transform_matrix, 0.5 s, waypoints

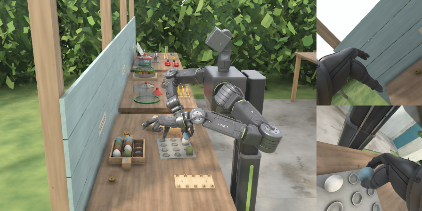R 220 -95 103, 0 0 -100, -74 67 0, 36, tips 13 15 105, 20 63 105, 6 63 105, -8 36 47, -18 35 43. L 420 400 321, 57 -5 -82, -81 7 -58, 81, tips 13 11 103, 20 -89 104, 5 -90 105, -8 -34 56, -18 -32 50. Base. Camera 437 1704 882, -3 -95 -32, -100 3 0
right matrix: -0.669 -0.743 0.005 0.220 -0.743 0.669 -0.001 -0.095 -0.003 -0.004 -1.000 0.103; gripper: 0.036; thumb: 0.013 0.015 0.105; index: 0.020 0.063 0.105; middle: 0.006 0.063 0.105; ring: -0.008 0.036 0.047; little: -0.018 0.035 0.043
left matrix: -0.092 -0.815 0.573 0.420 -0.996 0.075 -0.053 0.400 0.001 -0.575 -0.818 0.321; gripper: 0.081; thumb: 0.013 0.011 0.103; index: 0.020 -0.089 0.104; middle: 0.005 -0.090 0.105; ring: -0.008 -0.034 0.056; little: -0.018 -0.032 0.050
base: 0.000 0.000 0.000

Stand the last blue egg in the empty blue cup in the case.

right matrix: -0.891 -0.455 0.002 0.293 -0.455 0.891 -0.005 -0.075 0.000 -0.006 -1.000 0.140; gripper: 0.021; thumb: 0.014 0.031 0.102; index: 0.019 0.055 0.104; middle: 0.005 0.056 0.103; ring: -0.009 0.036 0.047
left matrix: -0.092 -0.815 0.572 0.420 -0.996 0.075 -0.053 0.400 0.000 -0.575 -0.818 0.321; thumb: 0.013 0.010 0.103; middle: 0.006 -0.090 0.105; little: -0.017 -0.032 0.051
base: 0.000 0.000 -0.001
